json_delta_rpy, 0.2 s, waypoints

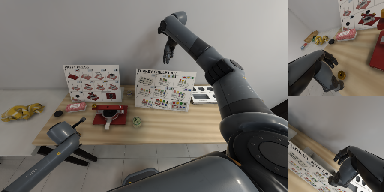R 674 -332 317, -45 16 -88, 83 -29 -48, 51, tips 17 13 124, 27 80 125, 6 80 124, -13 41 66. L 461 333 48, 2 -1 -100, -70 -71 0, 54, tips 17 -12 123, 27 -82 125, 6 -82 125, -13 -40 67. Base. Camera 126 -21 644, 65 -18 -74, -27 -96 0

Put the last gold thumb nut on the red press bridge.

{"right": {"position": {"x": -0.3, "y": 1.2, "z": 0.1}, "rotation": {"roll": 0.0, "pitch": -0.1, "yaw": -0.9}, "thumb": {"thumb_x": 0.1, "thumb_y": -0.4, "thumb_z": 0.0}, "index": {"index_x": -0.3, "index_y": 0.8, "index_z": -0.5}, "middle": {"middle_x": 0.0, "middle_y": -0.1, "middle_z": 0.0}, "ring": {"ring_x": -0.2, "ring_y": 0.0, "ring_z": 0.1}}, "left": {"position": {"x": -0.2, "y": -1.2, "z": -27.6}, "rotation": {"roll": -0.2, "pitch": 0.2, "yaw": -0.2}, "grip": 0.43, "thumb": {"thumb_x": 0.0, "thumb_y": -7.0, "thumb_z": 0.0}, "index": {"index_x": -0.1, "index_y": 6.2, "index_z": 0.0}, "middle": {"middle_x": 0.0, "middle_y": 6.5, "middle_z": 0.0}, "ring": {"ring_x": 0.0, "ring_y": 0.0, "ring_z": 0.1}}}
